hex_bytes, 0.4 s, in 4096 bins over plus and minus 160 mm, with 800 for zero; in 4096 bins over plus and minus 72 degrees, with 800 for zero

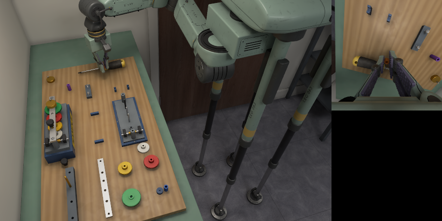R -249 711 883, 0 100 0, -82 0 -57, 11. Base. Camera 791, 0 74 67, 100 -1 0

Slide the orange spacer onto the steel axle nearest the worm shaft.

C818C561F8047FC8FEFFE800800800
